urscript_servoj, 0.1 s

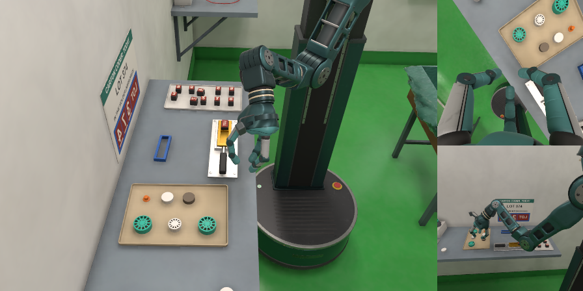R joints 49 25 99 41 -91 114, 474 -328 173, 25 -20 -95, -89 -43 -15, 35, tips 0 -26 152, 22 13 153, -22 13 153. Torso joints 761. Base. Camera 1124 -407 857, -72 1 -70, 1 100 0
servoj([0.8549, 0.4429, 1.7305, 0.7167, -1.5872, 1.9887])
rq_move(194)
set_thumb([0.000, -0.026, 0.152])
set_index([0.022, 0.013, 0.153])
set_middle([-0.022, 0.013, 0.153])
set_torso([0.761])
set_base([0.000, 0.000, 0.0000])

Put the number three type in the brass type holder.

servoj([0.8587, 0.4421, 1.7340, 0.7197, -1.5908, 1.9886])
rq_move(193)
set_thumb([0.000, -0.027, 0.153])
set_index([0.023, 0.013, 0.153])
set_middle([-0.023, 0.013, 0.153])
set_base([0.000, 0.000, -0.0429])
